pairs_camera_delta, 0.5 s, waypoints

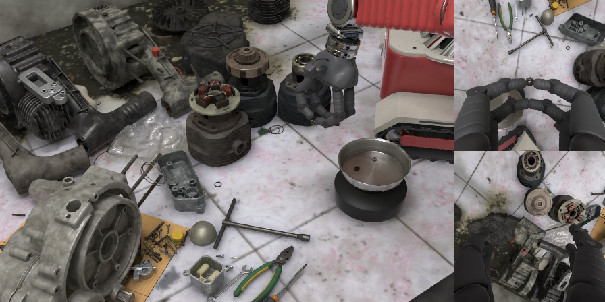R 2 -420 1286, 7 75 66, -23 66 -72, 126, tips 18 -74 147, 18 74 147, -18 74 147, -18 -74 147. L 185 -61 1108, -18 83 52, -64 -50 58, 9, tips 18 12 131, 18 -12 130, -18 -6 130, -18 6 130. Camera 916, -7 -75 -66

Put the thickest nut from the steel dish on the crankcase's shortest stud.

R: position x=+0 y=+0 z=+0 | L: position x=-45 y=-13 z=-5 rotation rx=-8.0 ry=+16.3 rz=+12.3 grip=-9 thumb thumb_x=+0 thumb_y=-2 thumb_z=-1 index index_x=+0 index_y=+4 index_z=-1 middle middle_x=+0 middle_y=+4 middle_z=-2 ring ring_x=+0 ring_y=-4 ring_z=-2
